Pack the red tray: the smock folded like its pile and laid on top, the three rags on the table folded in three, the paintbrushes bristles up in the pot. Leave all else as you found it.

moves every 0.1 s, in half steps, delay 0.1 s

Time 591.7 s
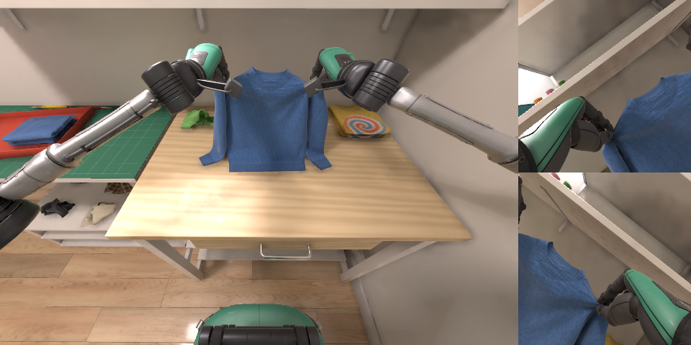C549 R537550374489574566489433573000t515537625i520550626m505550626r488547622l472549609e610546270 L476547374513570571488572432000t515460624i522449626m505450625r488453622l472451609e399556276 E500538

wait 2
R496478502500498500500 L494482504
R492458506502494500500 L490464508
R489448511504494500500 L488454509
R489450511504494500500 L488456509500502500500
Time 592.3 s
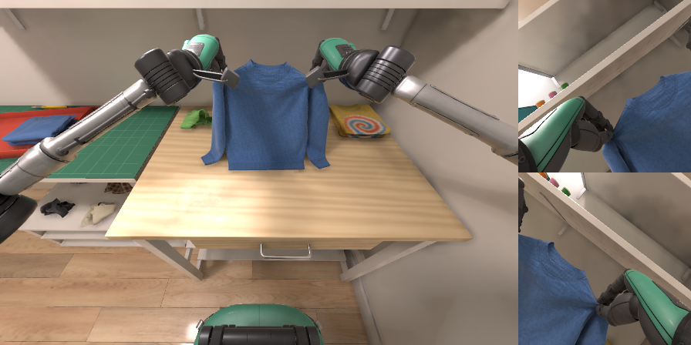C549 R535544375488573567487432572000t515537625i520550626m505550626r488547622l472549609e609545271 L474542375513570571488572432000t515460624i522449626m505450625r488453622l472451609e399554277 E500538

R488450509504492502500 L488454509
R490448508504492502500 L488456509e496472506
R491448510504494500500 L490456508
R490452508502494500500 L488458509500502500500
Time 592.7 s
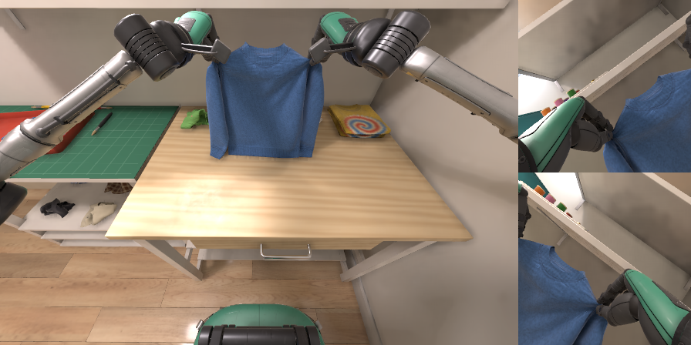C549 R533534377484571568484430570000t515537625i520550626m505550626r488547622l472549609e608541274 L472533377513570571487572432000t515460624i522449626m505450625r488453622l472451609e399549278 E500538

R492470504 L492472504
hold
hold
R502500500502500500500
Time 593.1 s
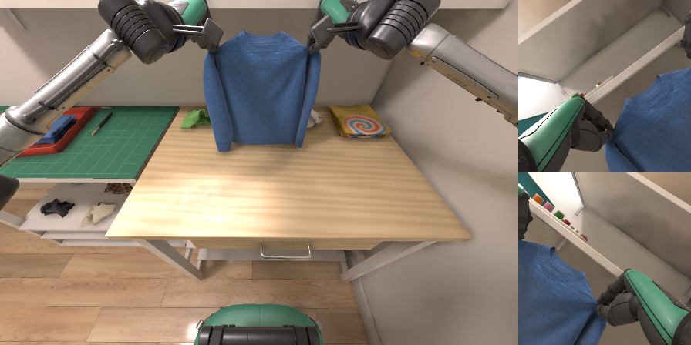C549 R531529378482571568482430569000t515537625i520550626m505550626r488547622l472549609e606539276 L471529378514570570486572432000t515460624i522449626m505450625r488453622l472451609e398546279 E500538

hold
hold
hold
hold
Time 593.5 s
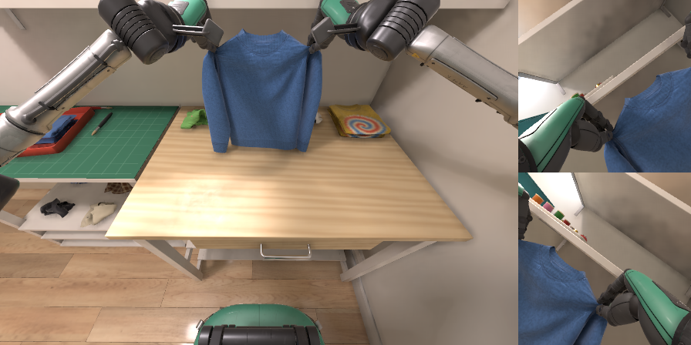C549 R531529379482571568482429568000t515537625i520550626m505550626r488547622l472549609e606539276 L471529378514570570486572432000t515460624i522449626m505450625r488453622l472451609e398546279 E500538

hold
hold
hold
hold
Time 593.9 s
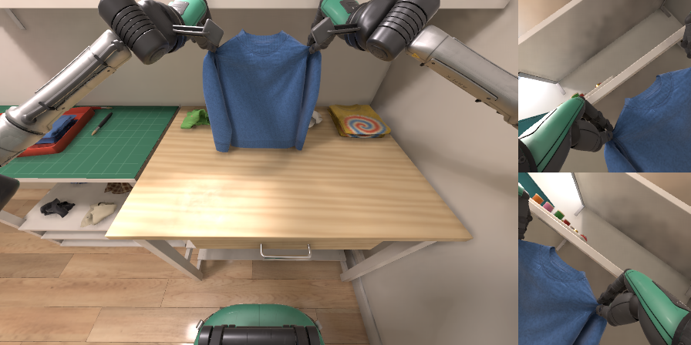C549 R532529379482571568482429568000t515537625i520550626m505550626r488547622l472549609e606539276 L471529378514570570486572432000t515460624i522449626m505450625r488453622l472451609e398546279 E500538

hold
hold
hold
hold
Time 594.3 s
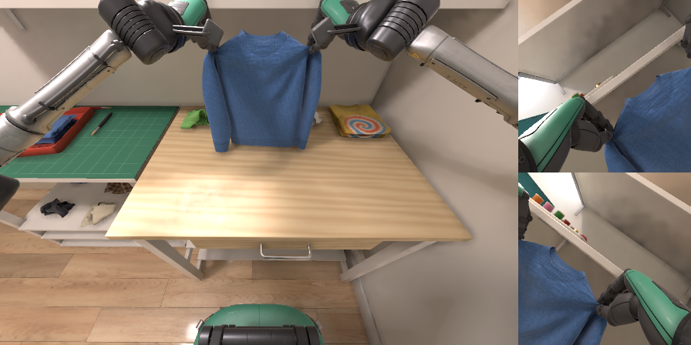C549 R532529379482571568482429568000t515537625i520550626m505550626r488547622l472549609e606539276 L471529378514570570486572432000t515460624i522449626m505450625r488453622l472451609e398546279 E500538

hold
hold
hold
hold
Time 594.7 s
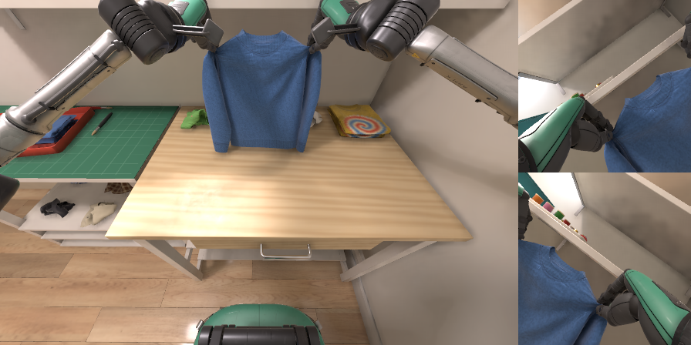C549 R532529379482571568482429568000t515537625i520550626m505550626r488547622l472549609e606539276 L471529378514570570486572432000t515460624i522449626m505450625r488453622l472451609e398546279 E500538

hold
hold
hold
hold
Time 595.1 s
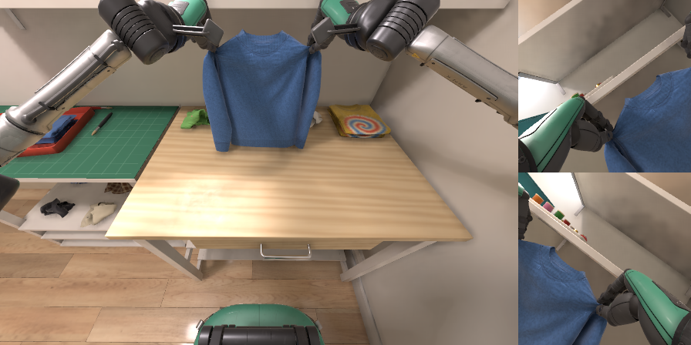C549 R532529379482571568482429568000t515537625i520550626m505550626r488547622l472549609e606539276 L471529378514570570486572432000t515460624i522449626m505450625r488453622l472451609e398546279 E500538

hold
hold
hold
hold
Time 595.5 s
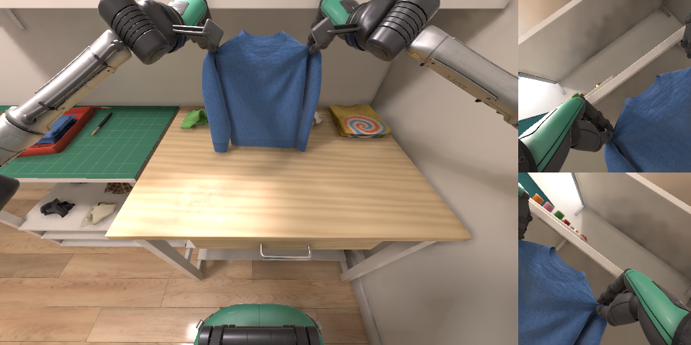C549 R532529379482571568482429568000t515537625i520550626m505550626r488547622l472549609e606539276 L471529378514570570486572432000t515460624i522449626m505450625r488453622l472451609e398546279 E500538

hold
hold
hold
hold
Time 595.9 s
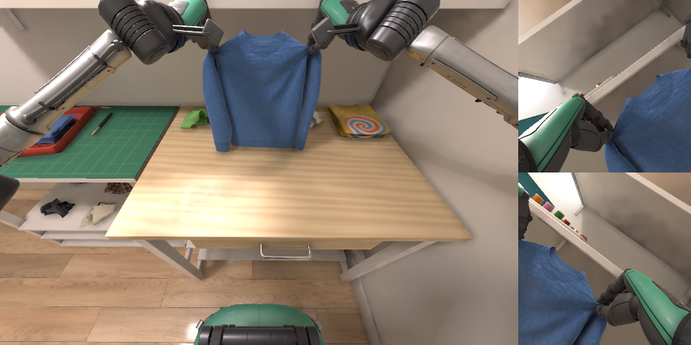C549 R532529379482571568482429568000t515537625i520550626m505550626r488547622l472549609e606539276 L471529378514570570486572432000t515460624i522449626m505450625r488453622l472451609e398546279 E500538

hold
hold
hold
hold
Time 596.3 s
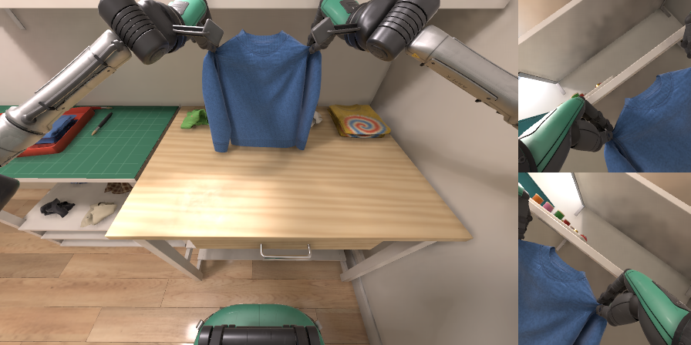C549 R532529379482571568482429568000t515537625i520550626m505550626r488547622l472549609e606539276 L471529378514570570486572432000t515460624i522449626m505450625r488453622l472451609e398546279 E500538

hold
hold
hold
hold
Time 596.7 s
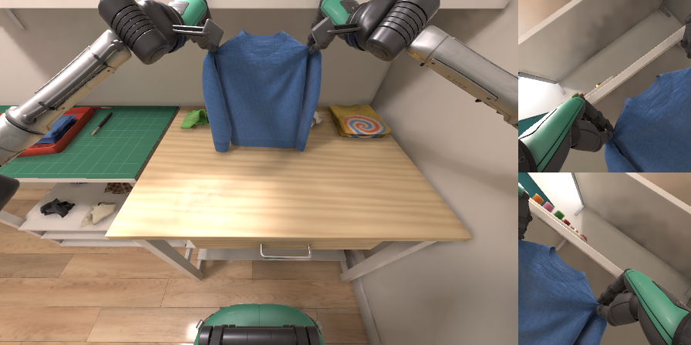C549 R532529379482571568482429568000t515537625i520550626m505550626r488547622l472549609e606539276 L471529378514570570486572432000t515460624i522449626m505450625r488453622l472451609e398546279 E500538

hold
hold
R502498500 L502498500
R506498502 L506498504 B498502500
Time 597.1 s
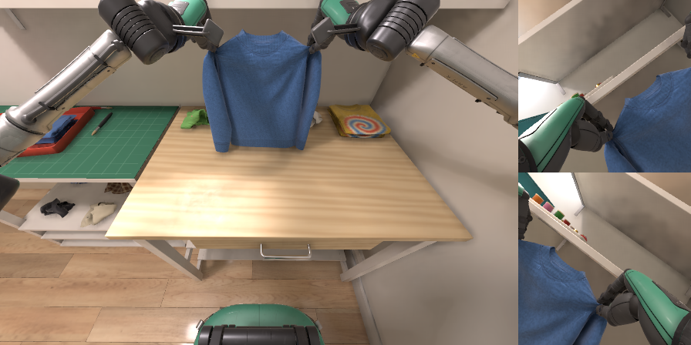C549 R532529379482571568482429568000t515537625i520550626m505550626r488547622l472549609e606539276 L471529378514570570486572432000t515460624i522449626m505450625r488453622l472451609e399546279 E500538

R510498505 L510498507 B496504500
R514498507 L514498509 B495507501
R516496509 L516498509 B493508501
R521498515 L521500515 B492510501
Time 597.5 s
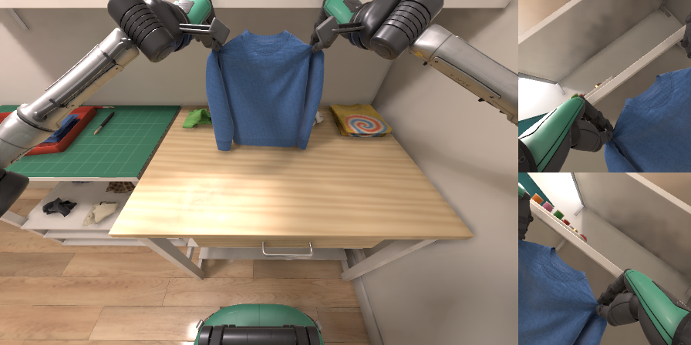C549 R534529380482571568482429568000t515537625i520550626m505550626r488547622l472549609e607539276 L473529380514570570486572432000t515460624i522449626m505450625r488453622l472451609e401546281 E500538

R525500517 L525500517 B491511501
R529498515500502500500 L527496517 B491511502
R527500515 L525498517 B490511502
R525498515 L525498515 B491511501
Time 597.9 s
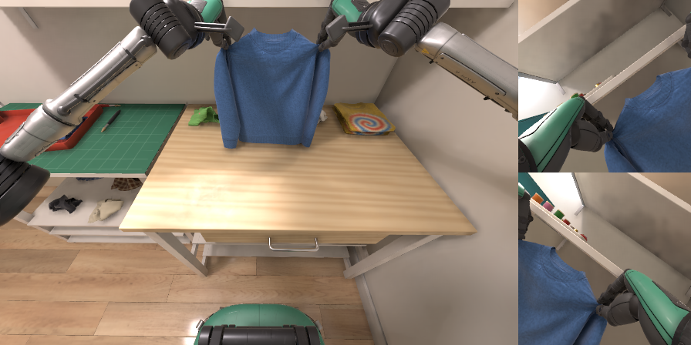C549 R540529384483571568483430569000t515537625i520550626m505550626r488547622l472549609e608538275 L479529384514570570486572432000t515460624i522449626m505450625r488453622l472451609e407546285 E500538

R523498513 L523500513 B492510501
R519498513 L519500513 B493508501
R517498511 L515500511 B494506501
R512498505 L512498505 B496504500
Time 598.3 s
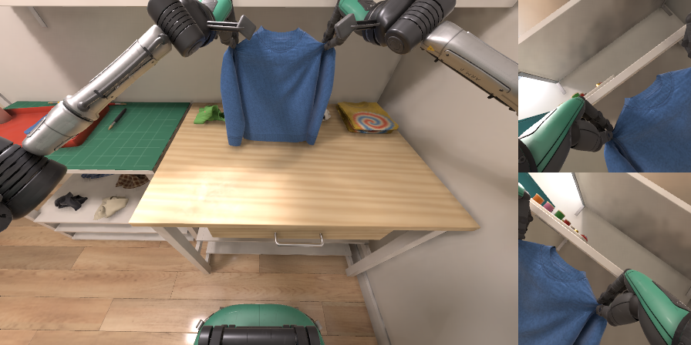C549 R543529387483571568483429569000t515537625i520550626m505550626r488547622l472549609e608538275 L483529387514570570486572432000t515460624i522449626m505450625r488453622l472451609e411546287 E500538

hold
R502500500
hold
hold
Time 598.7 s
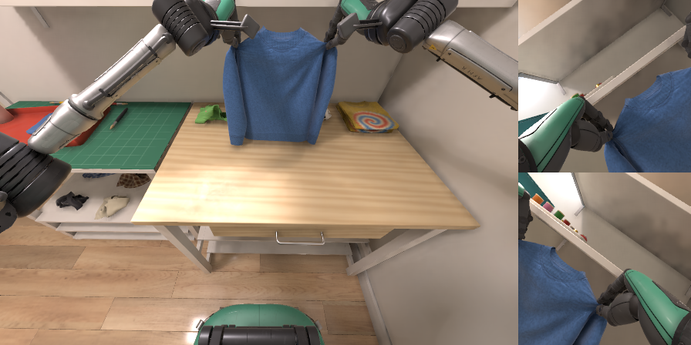C549 R544529388483571568483429569000t515537625i520550626m505550626r488547622l472549609e608537275 L484529388514570570486572432000t515460624i522449626m505450625r488453622l472451609e412546288 E500538

hold
hold
hold
hold
hold
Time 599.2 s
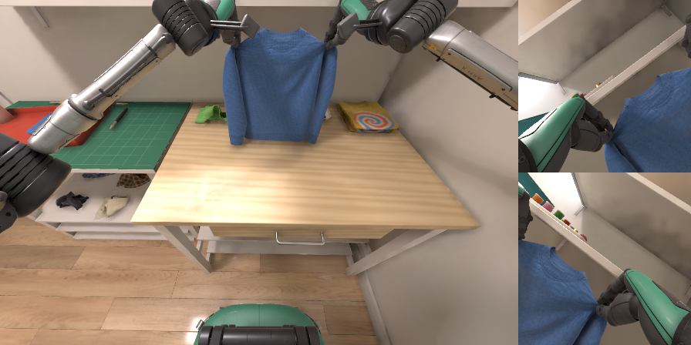C549 R544529388483571568483429569000t515537625i520550626m505550626r488547622l472549609e608537275 L483529388514570570486572432000t515460624i522449626m505450625r488453622l472451609e412546288 E500538

R499512482498500500500 L499512482496500500500
R496524464496500498500 L498524464494500502500
R496532456494500498500 L498532454492502502500
R498532456492500498500 L498530456492502502500
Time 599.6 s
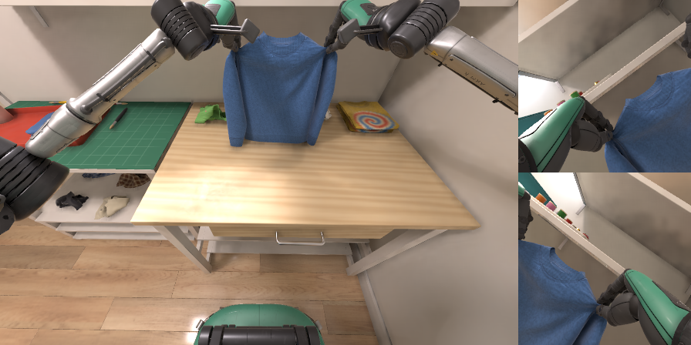C549 R544532383483572567482431570000t515537625i520550626m505550626r488547622l472549609e611539271 L483532383514572568486570430000t515460624i522449626m505450625r488453622l472451609e409548286 E500538

R498534458492500498500 L496534460490500503500
R496536460490500499500 L498534462490500503500
R498536462488500499500 L498536462488502505500
R498536462488500499500 L498536462488502505500
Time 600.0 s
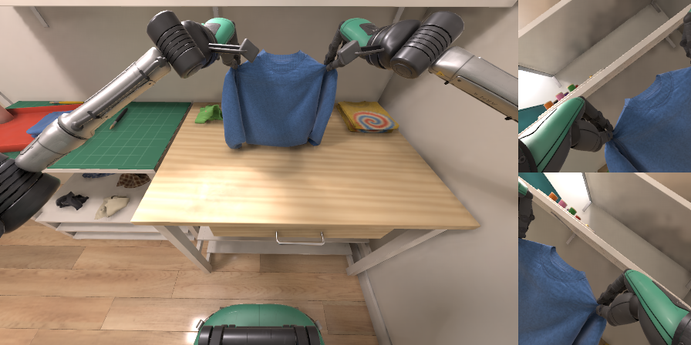C549 R544540374484576563482436574000t515537625i520550626m505550626r488547622l472549609e615540266 L483540374513576563485565425000t515460624i522449626m505450625r488453622l472451609e405551283 E500538

R498536462490500497500 L498536462490502503500e481504487
R498536462490500497500 L498538462490500503500
R496536462490500499500 L498536462488500503500
R498538462488500499500 L498538462488502505500
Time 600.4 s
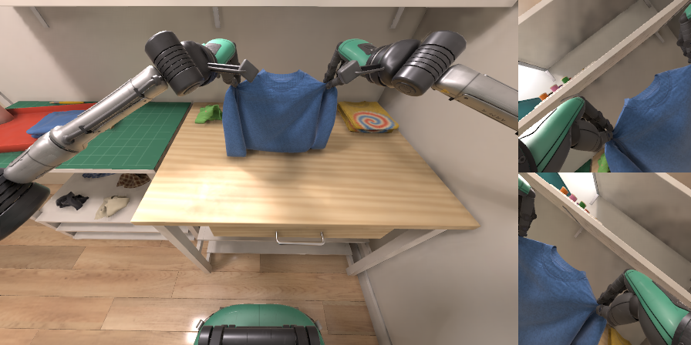C549 R544548366486581557480442579000t515537625i520550626m505550626r488547622l472549609e617540262 L483548366512581557483559421000t515460624i522449626m505450625r488453622l472451609e402552280 E500538

R498538464488498499500 L498538462488502505500
R498536464488498497500 L498536462490502503500
R498538462490500497500 L498536464490500503500
R496536462490500499500 L498536464490500503500
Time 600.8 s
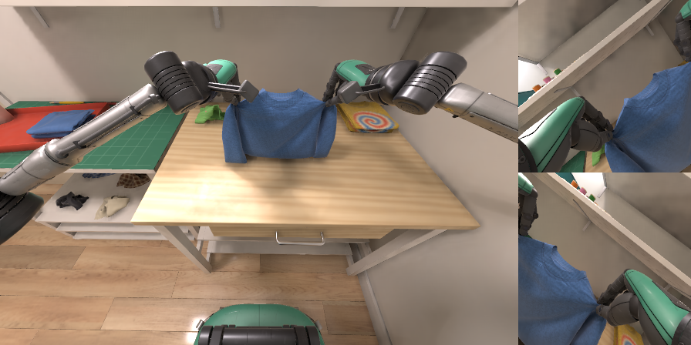C549 R544555359487585551479448583000t515537625i520550626m505550626r488547622l472549609e619540258 L483555359512585551481553417000t515460624i522449626m505450625r488453622l472451609e400554278 E500538

R498536462488500499500 L498538464488500505500
R498536464488500499500 L498538462488502505500
R498538464490500497500 L498536462488502503500e487502489
R498538462490500497500 L498536462490502503500e487502489
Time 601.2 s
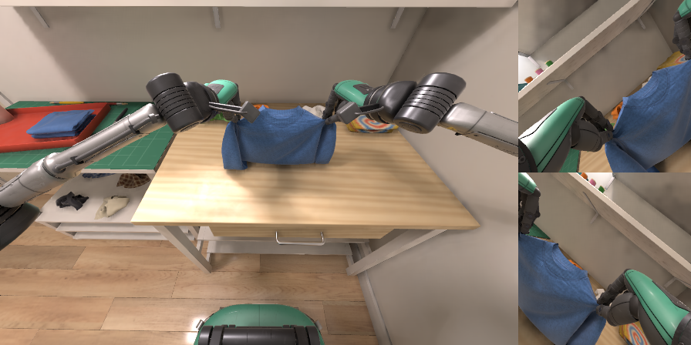C549 R544563351489589544478455586000t515537625i520550626m505550626r488547622l472549609e621541255 L484563351510589544480546413000t515460624i522449626m505450625r488453622l472451609e398556275 E500538

R496538462488500499500 L498536464490500503500e490504491
R496534466490500499500 L498536466490500503500
R499520478494500498500 L499522478492500502500
hold
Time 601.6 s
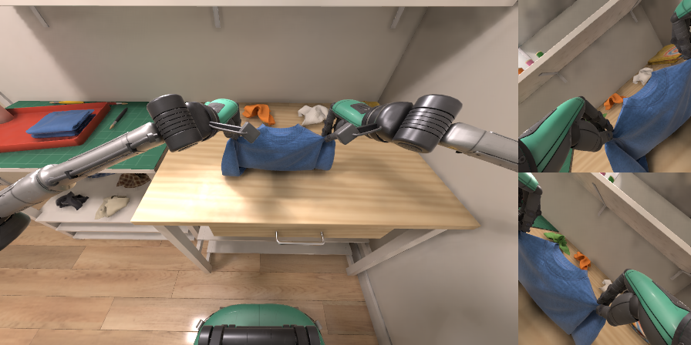C549 R544572342491592537477462590000t515537625i520550626m505550626r488547622l472549609e623541251 L484572342509592537479538410000t515460624i522449626m505450625r488453622l472451609e396557272 E500538

hold
hold
hold
hold
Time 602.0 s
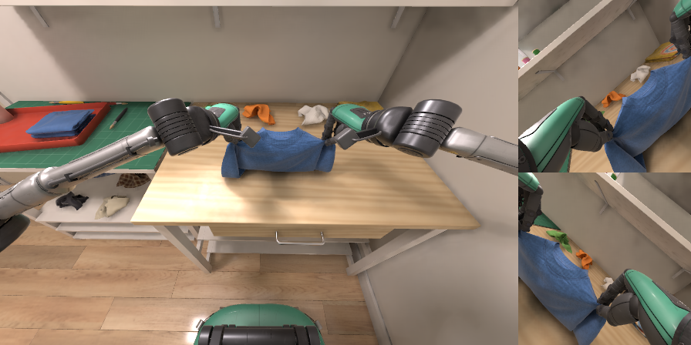C549 R544572342491593536477462590000t515537625i520550626m505550626r488547622l472549609e623541251 L484572342509593536478537410000t515460624i522449626m505450625r488453622l472451609e396557273 E500538

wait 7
R499514486494498498500 L499514486496502502500
R498530470490496499500 L499530472490504504500
R498536464488496497500 L498536464488504505500
R498534464488496497500 L498534464488504505500
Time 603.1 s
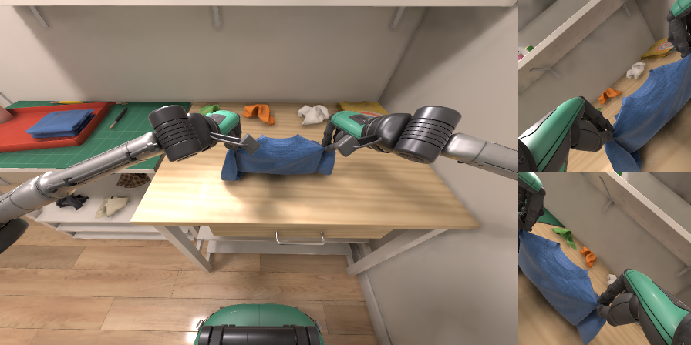C549 R544576338491594532475467591000t515537625i520550626m505550626r488547622l472549609e623541249 L484576338508594532476533409000t515460624i522449626m505450625r488453622l472451609e396558272 E500538

R498534464486496497500 L498534464488504505500
R496536464486496497500 L498534464488504505500
R496534466488496497500 L498536464486504505500
R498534464488496497500 L498536466486504505500
